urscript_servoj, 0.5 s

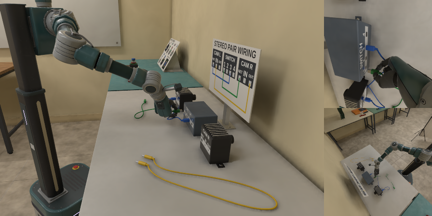R joints 110 123 -130 77 -61 44 -79, 264 -665 72, 93 20 -31, -27 -20 -94, 0, tips 24 51 119, 22 72 127, 5 40 64, -10 37 59, -21 38 54. Torso joints 737. Base. Camera -524 -1237 463, 72 59 -37, 63 -77 0
servoj([1.9221, 2.1522, -2.2645, 1.3462, -1.0626, 0.7759, -1.3858])
rq_move(255)
set_thumb([0.024, 0.051, 0.119])
set_index([0.022, 0.072, 0.127])
set_middle([0.005, 0.040, 0.064])
set_ring([-0.010, 0.037, 0.059])
set_little([-0.021, 0.038, 0.054])
set_torso([0.737])
set_base([0.000, 0.000, 0.0000])

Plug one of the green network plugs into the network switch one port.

servoj([1.9657, 2.1402, -2.3197, 1.3105, -1.0461, 0.7645, -1.4137])
set_thumb([0.024, 0.065, 0.112])
set_index([0.021, 0.057, 0.124])
set_little([-0.020, 0.037, 0.055])
set_base([0.000, 0.000, 0.0001])
